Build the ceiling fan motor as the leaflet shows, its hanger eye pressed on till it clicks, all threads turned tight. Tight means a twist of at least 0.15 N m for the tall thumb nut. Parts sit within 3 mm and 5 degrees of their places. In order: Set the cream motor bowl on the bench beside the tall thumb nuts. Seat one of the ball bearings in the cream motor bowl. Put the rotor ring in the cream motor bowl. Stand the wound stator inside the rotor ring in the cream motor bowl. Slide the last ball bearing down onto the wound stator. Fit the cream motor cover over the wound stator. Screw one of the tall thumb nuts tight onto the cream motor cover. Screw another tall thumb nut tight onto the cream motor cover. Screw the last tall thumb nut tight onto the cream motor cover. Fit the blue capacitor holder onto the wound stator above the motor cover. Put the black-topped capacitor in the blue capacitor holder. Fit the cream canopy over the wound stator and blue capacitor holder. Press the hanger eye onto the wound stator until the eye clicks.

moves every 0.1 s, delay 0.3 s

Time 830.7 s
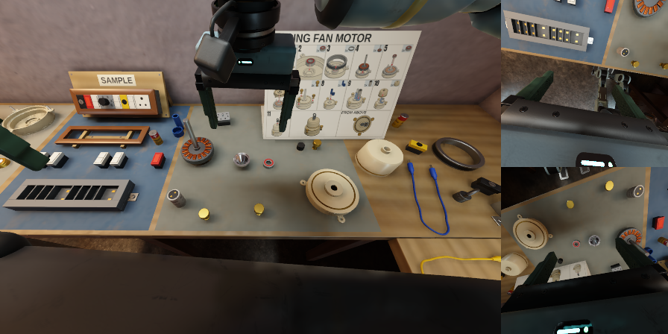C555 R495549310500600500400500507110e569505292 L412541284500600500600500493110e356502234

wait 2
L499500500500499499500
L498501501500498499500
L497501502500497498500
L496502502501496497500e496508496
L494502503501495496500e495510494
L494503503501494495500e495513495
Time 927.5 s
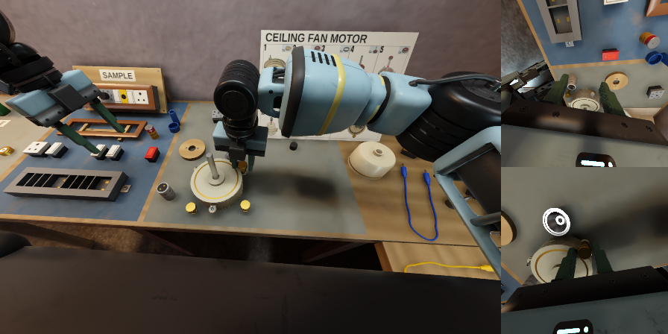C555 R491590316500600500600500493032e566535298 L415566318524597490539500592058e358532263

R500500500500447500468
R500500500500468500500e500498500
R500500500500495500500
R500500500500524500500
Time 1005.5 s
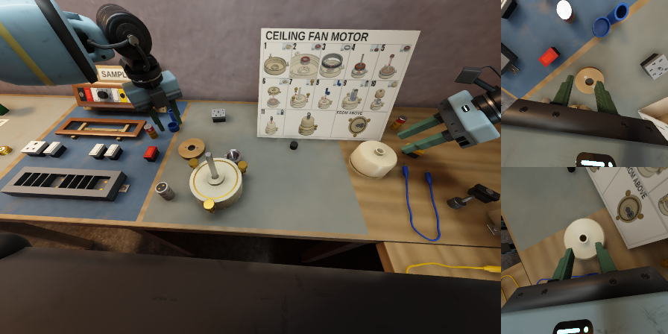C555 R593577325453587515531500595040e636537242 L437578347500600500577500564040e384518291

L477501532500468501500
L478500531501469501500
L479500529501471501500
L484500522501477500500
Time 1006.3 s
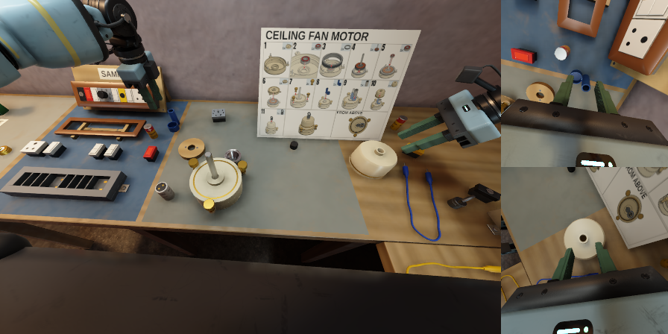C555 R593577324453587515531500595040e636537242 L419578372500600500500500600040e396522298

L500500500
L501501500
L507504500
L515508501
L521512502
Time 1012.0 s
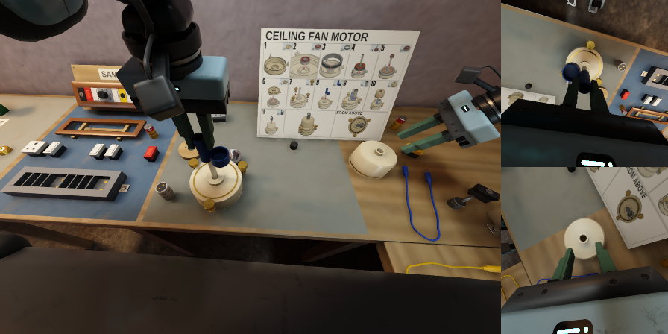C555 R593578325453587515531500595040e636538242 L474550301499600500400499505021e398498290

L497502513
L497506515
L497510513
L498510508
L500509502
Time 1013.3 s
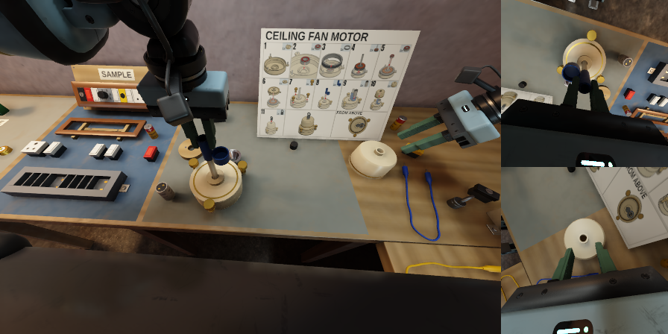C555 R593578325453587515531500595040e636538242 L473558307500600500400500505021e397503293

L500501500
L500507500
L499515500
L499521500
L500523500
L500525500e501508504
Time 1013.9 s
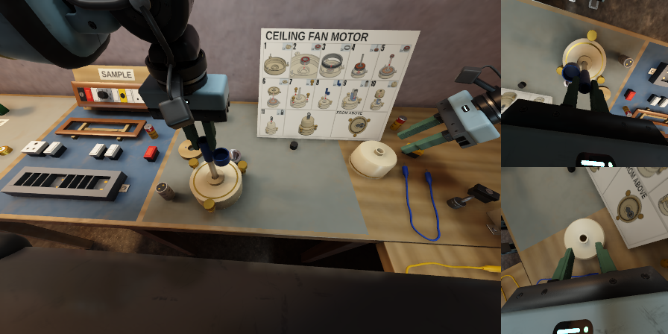C555 R593577325453587515531500595040e636538242 L473559307500600500400500504021e397503293

L500525500
L499522500
L499517500
L499512500
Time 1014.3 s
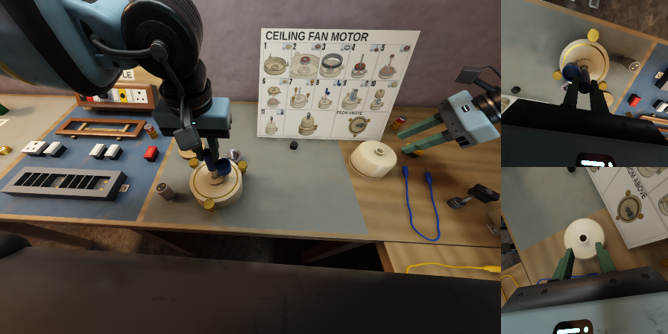C555 R593578325453587515531500595040e636538242 L473569307500600500400500504021e397508295

L500509499
hold
hold
L500502500
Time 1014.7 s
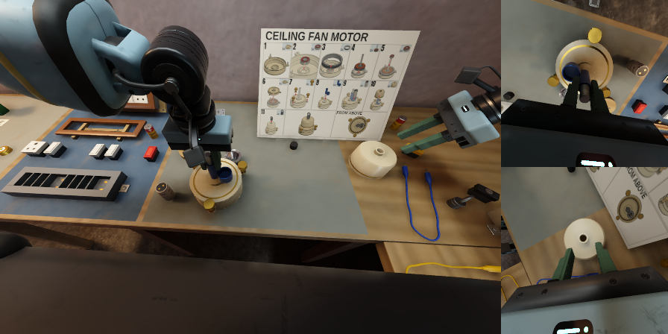C555 R593578325453587515531500595040e636538242 L473577307500600500400500504020e397511296

L500501500500501500515
hold
L500501500500500500500
hold
hold
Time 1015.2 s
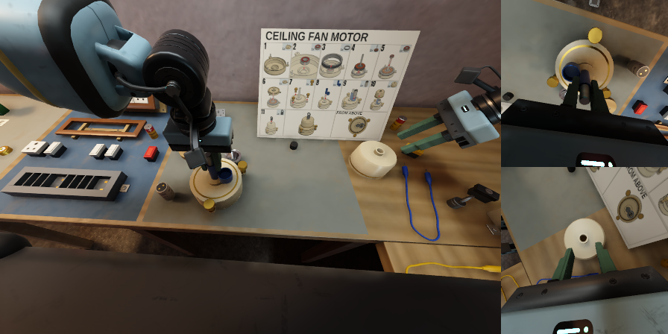C555 R593578325453587515531500595040e636538242 L473577307500600500400500505025e397511296

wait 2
L500491500
L500481500
L500469500
L497462500500501500500
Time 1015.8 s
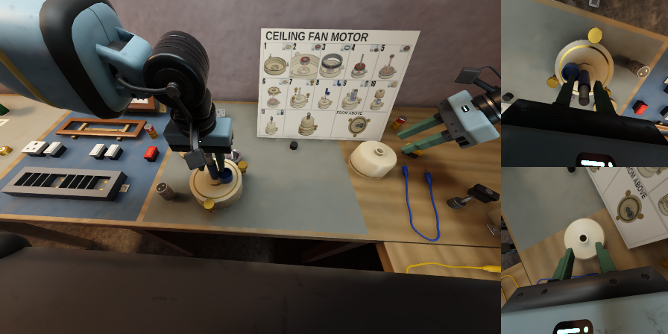C555 R593578325453587515531500595040e636538242 L473577307500600500400500505035e398512296

L486469496500506500500e487486487
L474483491500513501510
L466497488500517501500
L463507488500518500500
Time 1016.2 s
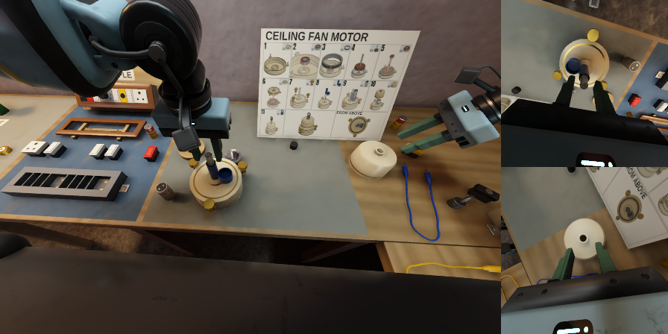C555 R593578325453587515531500595040e636538242 L472565307500600500400500505035e397507294

L463513488499518500500
L463514487499519500500
L463516487500519500500
L463518487500518501500
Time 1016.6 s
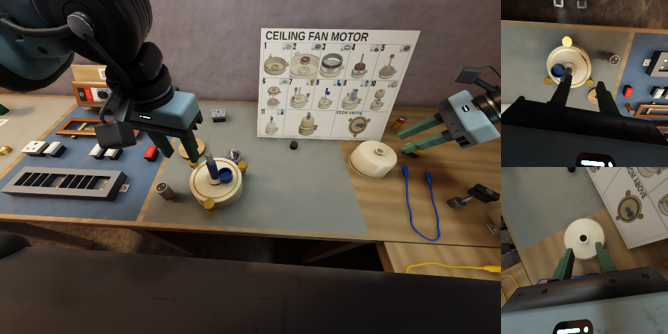C555 R594577325452587515531500595040e636538242 L459562302500600501404500527045e384508287

L466522488500517501500e471519473
L471525490500515500500e476517474
L481523493500510500500
L490518497
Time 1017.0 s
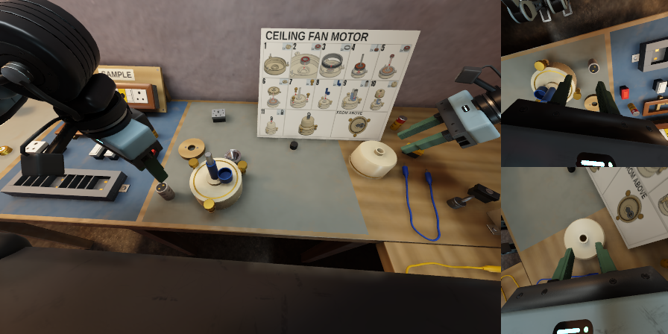C555 R594577325452587515531500595040e636538242 L443569297500600500415500553045e369517276

L497510499500501501500
hold
L500500500
hold
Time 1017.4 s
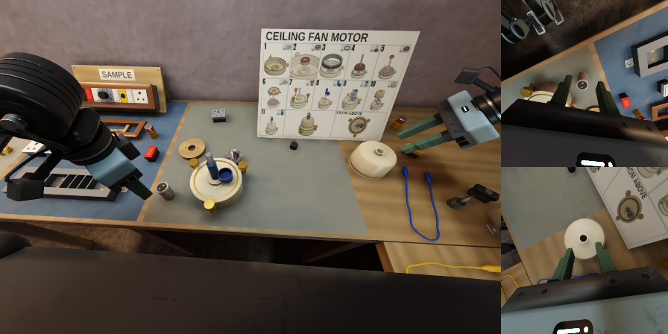C555 R594578325453587515531500595040e636538242 L435579294500600500424500565045e362523269

L501501501
L505505506500499500500
L509510512499498500500
L512516515500498500500
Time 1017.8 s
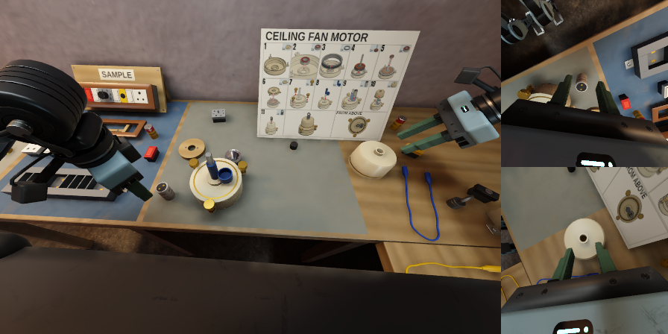C555 R594578325453587515531500595040e636538242 L434580294500600500424499565045e362524269

L512521515500498500500
L507524509
L502524503
L500519500
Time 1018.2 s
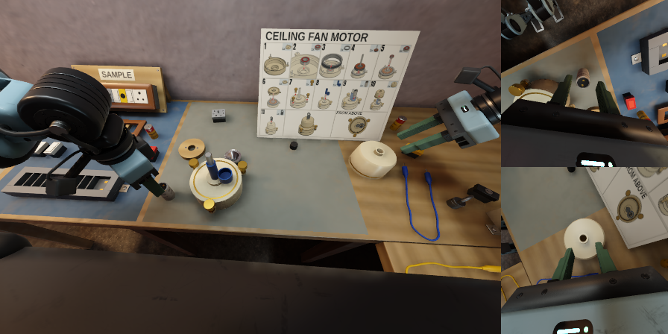C555 R593578325453587515531500595040e636538242 L438585299499600500423499563045e365524274

L500513500e500503502
L500507500
hold
hold
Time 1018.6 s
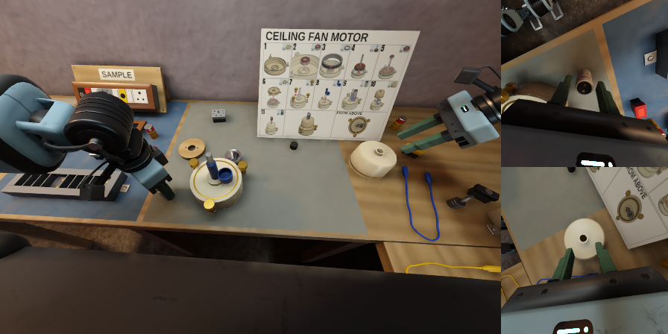C555 R594578325453587515531500595040e636538242 L440594301499600500422500562045e368528277

L500500500500499500479
hold
hold
hold
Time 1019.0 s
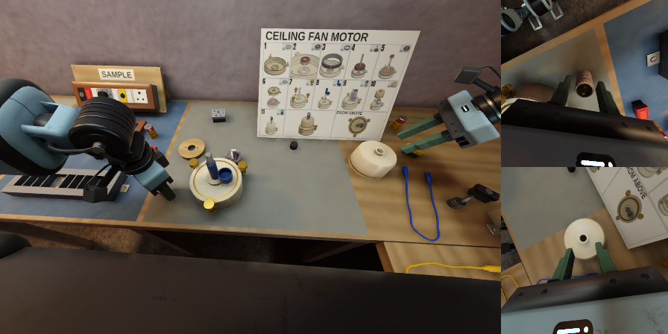C555 R593578325453587515531500595040e636538242 L440595301500600500422500562043e368528277

hold
L500500500500500500494
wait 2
L500491500
L500481500
L500469500
L501460501500501500500
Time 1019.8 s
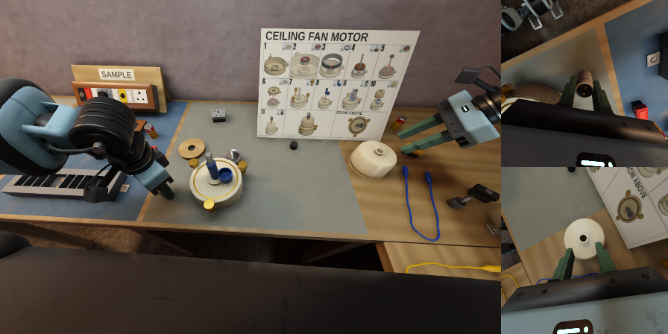C555 R594578325453587515531500595040e636538242 L440595301499600500421500562029e368528277

L508455502500505500500e506478502
L516456502500510500500e513475508
L525458503500514500500e519475514
L530460504500517500500
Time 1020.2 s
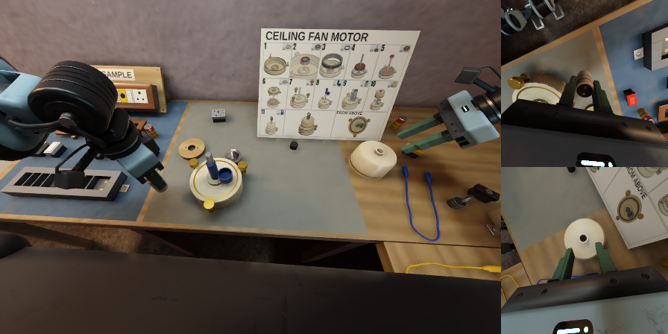C555 R594578325453587515531500595040e636538242 L440581301500600500422500563029e367524276

L533463505500519500500
L534466505499520500500
L535471504499521500500
L535477504500521500500
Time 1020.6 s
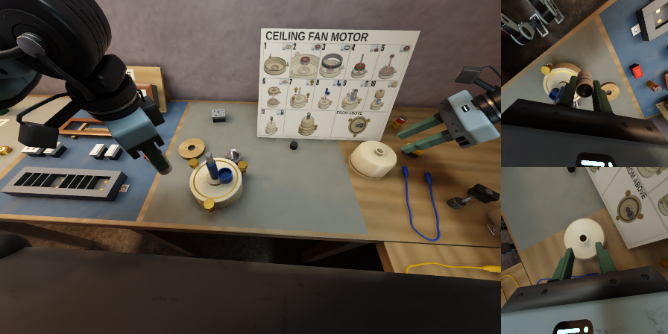C555 R593578325453587515531500595040e636538242 L451563302500600500438499579029e375513281

L534485504500520500500e532488515
L535491505500520500500
L535499505500520500500
L534506504500520499500
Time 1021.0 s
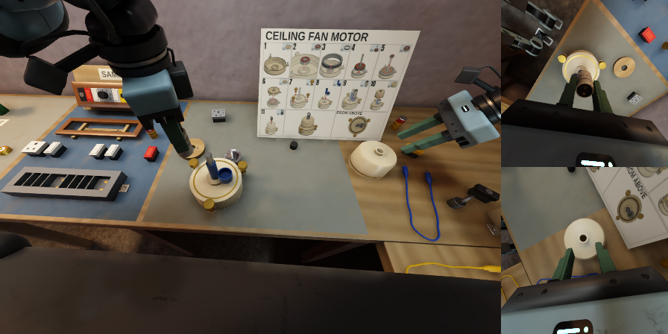C555 R593578325453587515531500595040e636538242 L466551304500600500465500594029e389507289

L530517504500519499500
L525528503501516500500
L516536502501509500500e513515510
L507538500500504499500e505517507
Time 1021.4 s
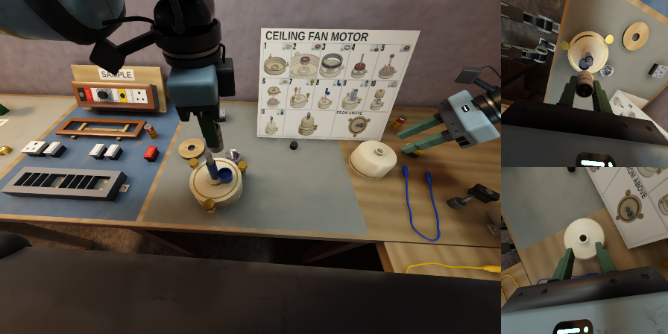C555 R593578325453587515531500595040e636538242 L480551306500600500494500600029e403505296

L501531500e499514504
L499521500
L500510500
hold
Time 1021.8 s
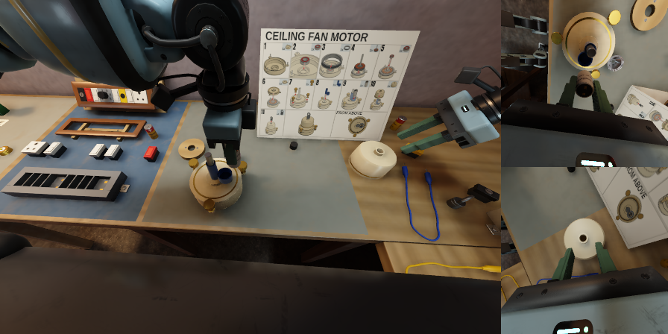C555 R593578325453587515531500595040e636537242 L486566306500600500507500600029e409512301

hold
hold
L492501500
L484502500500499500500
L483506500
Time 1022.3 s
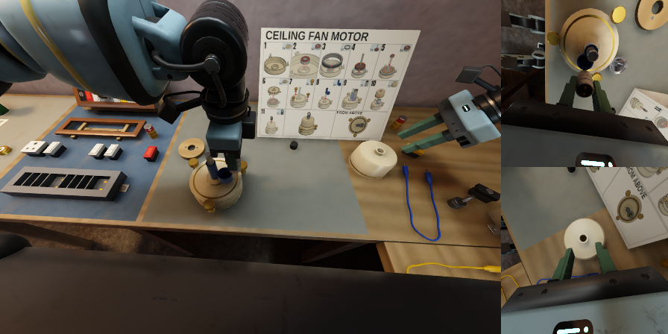C555 R593577325453587515531500595040e636537242 L486570306500600500506500600029e409514301

L487509500
L493510500
L498509500
L500510500
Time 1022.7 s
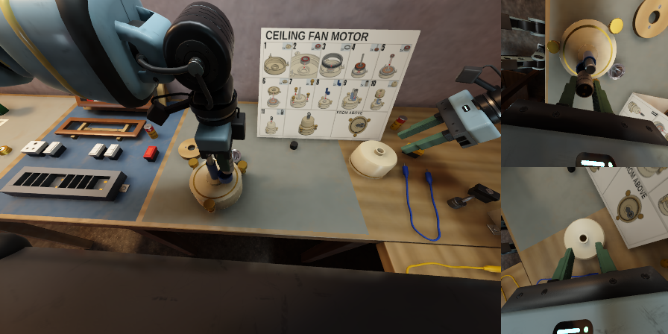C555 R594577325453587515531500595040e636537242 L481571306500600500505500600029e404515300

L500513500
L500516500
L499519500
hold
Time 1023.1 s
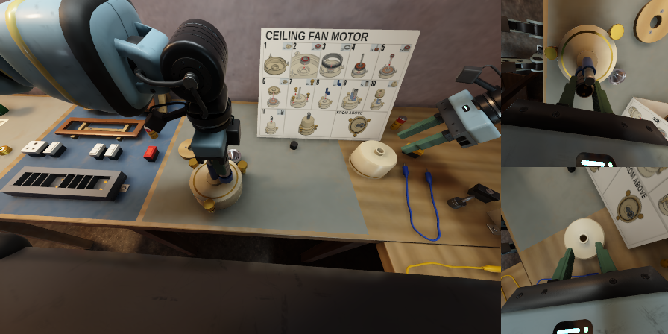C555 R594577325453587515531500595040e636538242 L479574307500600500505500600029e403517300

L498518501
hold
hold
L498512501
